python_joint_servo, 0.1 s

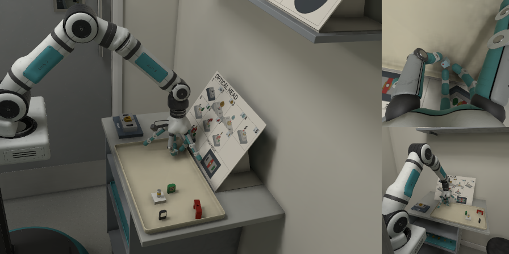R joints 6 36 96 -7 48 -49, 626 -83 876, 1 -9 -100, 68 73 -6, 31, tips 0 -24 146, 113 -36 129, 14 19 146, -14 19 147, -112 -36 130. Torso joints 634. Base. Camera 163 -1301 1808, 33 78 -53, 94 -33 10
arm.servo_j([0.109, 0.620, 1.674, -0.116, 0.832, -0.861])
arm.gripper.move(0.031)
arm.move_thumb(0.000, -0.024, 0.146)
arm.move_index(0.113, -0.036, 0.129)
arm.move_middle(0.014, 0.019, 0.146)
arm.move_ring(-0.014, 0.019, 0.147)
arm.move_little(-0.112, -0.036, 0.130)
torso.move(0.634)
base.move(0.000, 0.000, 0.000)

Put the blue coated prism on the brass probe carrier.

arm.servo_j([0.109, 0.625, 1.673, -0.116, 0.827, -0.861])
arm.move_ring(-0.013, 0.019, 0.146)
arm.move_little(-0.114, -0.037, 0.128)
